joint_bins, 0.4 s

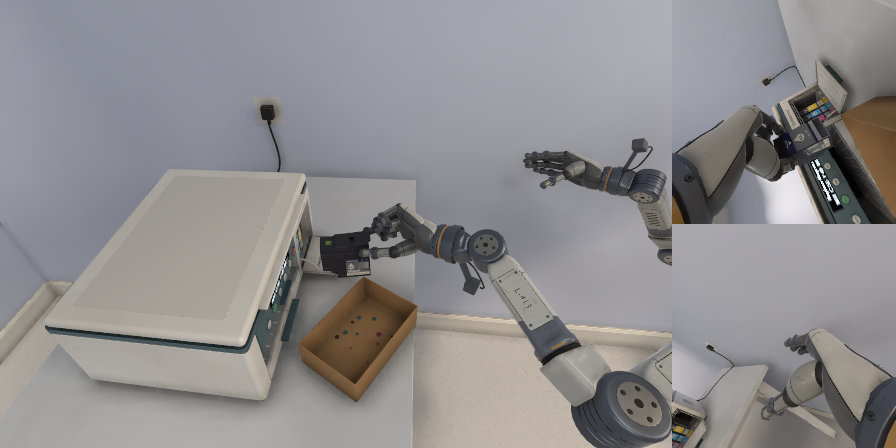R joints 29 14 -28 131 -2 -72 109, 505 -21 868, 62 77 -19, 78 -62 2, 96, tips 15 -12 123, 21 106 124, 4 106 125, -13 107 122, -28 104 102. L joints 122 86 -109 103 33 -43 -22, 533 501 922, 52 83 -21, -85 53 0, 18, tips 16 -25 124, 15 -70 125, 7 -45 63, -10 -42 56, -22 -42 51. Torso joints 309. Camera 102 839 1448, 64 -41 -65, -59 -81 -7

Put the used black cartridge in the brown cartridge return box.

128 128 128 128 128 128 128 255 128 128 128 128 128 128 128 128 128 128 128 128 128 128 128 160 175 127 157 140 106 91 7 128 128 128 128 128 128 128 128 128 128 128 128 128 128 128 128
